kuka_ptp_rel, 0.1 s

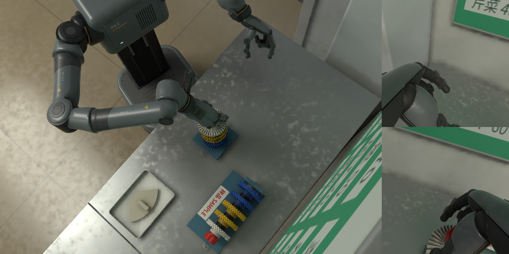R joints 83 53 -62 93 -98 61 -123, 574 49 257, -11 37 -92, 98 20 -3, 30, tips 18 15 124, 26 79 125, 6 44 75, -13 41 67. L joints 37 134 -30 135 -99 40 -53, 490 289 271, 54 -44 -72, -55 -83 10, 37, tips 17 -10 123, 27 -83 125, 6 -44 75, -13 -40 67. Torso joints 580. Base. Camera 978 -138 1534, -31 7 -95, 55 82 -12

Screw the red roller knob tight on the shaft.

R: PTP_REL {A1 -1.47, A2 2.70, A3 0.70, A4 1.24, A5 1.25, A6 -0.43, A7 -1.86}
R: GRIP(31.5)
L: PTP_REL {A1 -0.41, A2 -0.56, A3 0.17, A4 -0.26, A5 -0.46, A6 0.18, A7 0.17}
L: GRIP(36.6)
SET_base({forward -0.1, left 0.0, turn_left 0.06})
